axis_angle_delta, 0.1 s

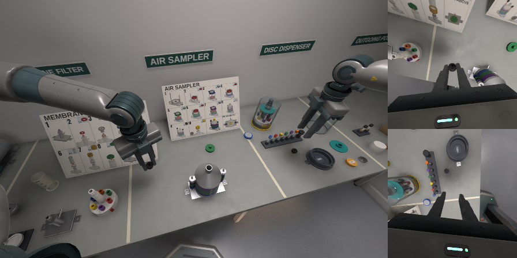R 606 -398 216, 0 0 -100, -100 -9 0, 42. L 408 204 179, 1 0 -100, 68 -73 0, 24. Base. Camera 135 8 677, 68 7 -73, 11 -99 0

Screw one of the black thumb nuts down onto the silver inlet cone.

right position: 0.0 0.0 0.0; rotation: 0.97 -0.22 0.03 0.1
left position: -0.1 -7.8 2.1; rotation: 0.00 0.12 0.99 4.5; gripper: 1.2
base: 0.0 0.0 0.0
